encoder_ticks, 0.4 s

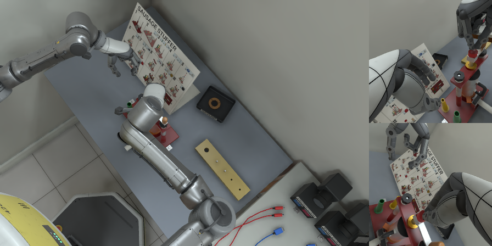R joints 55 24 -68 108 28 -77 60, 594 79 325, 0 0 -100, 87 49 0, 0, tips 17 43 134, 18 55 135, 7 47 75, -11 44 67. L joints 26 41 -17 105 68 -74 5, 623 238 311, -20 -28 -94, -82 57 0, 37, tips 14 -24 134, 26 -78 135, 7 -78 135, -11 -44 71. Torso joints 912. Base. Camera 324 -217 1340, 27 15 -95, 65 -76 7
2677,2319,1270,3277,2366,1168,2734,0,17,43,134,18,55,135,7,47,75,-11,44,67,2342,2515,1851,3238,2826,1202,2110,37,14,-24,134,26,-78,135,7,-78,135,-11,-44,71,912,0,0,2048

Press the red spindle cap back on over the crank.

2676,2321,1255,3266,2360,1186,2741,0,18,47,133,19,51,134,7,47,74,-11,44,67,2343,2515,1851,3237,2826,1202,2110,38,14,-24,134,26,-77,135,7,-78,135,-11,-44,71,912,0,0,2048
